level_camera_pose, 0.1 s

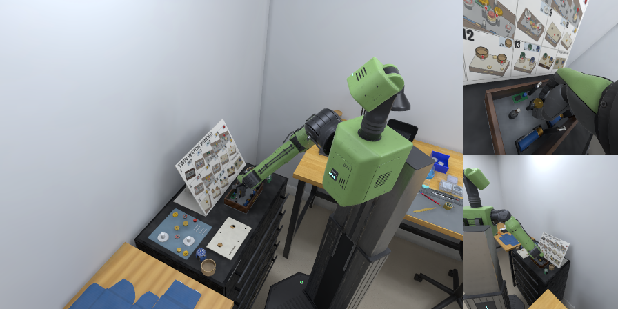R 71 1235 1139, 0 100 2, -20 -2 98, 16, tips 15 25 125, 15 69 126, 7 44 71, -10 41 65. Base. Camera 2147, 1 66 76, 100 -2 0
R518809535500600502480498598016t500500500i500500500m500500500r500500500 B500500500

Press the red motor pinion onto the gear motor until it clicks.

R518805535499600503473497596016t500499500m500500501
